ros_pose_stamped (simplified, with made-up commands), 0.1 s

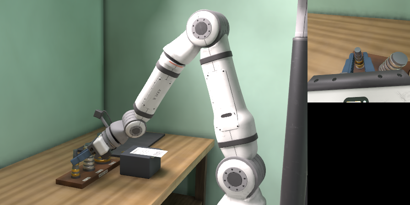R 578 15 77, 79 25 -56, 30 -95 0, 23. Base. Camera -77 1003 465, 36 -92 -17, -93 -37 2
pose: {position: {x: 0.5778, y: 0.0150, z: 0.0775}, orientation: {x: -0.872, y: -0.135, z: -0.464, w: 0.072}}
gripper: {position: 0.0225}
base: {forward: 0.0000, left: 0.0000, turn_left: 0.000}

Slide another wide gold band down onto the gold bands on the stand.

pose: {position: {x: 0.5777, y: 0.0150, z: 0.0713}, orientation: {x: -0.862, y: -0.134, z: -0.483, w: 0.075}}
gripper: {position: 0.0146}
base: {forward: 0.0002, left: 0.0000, turn_left: 0.000}
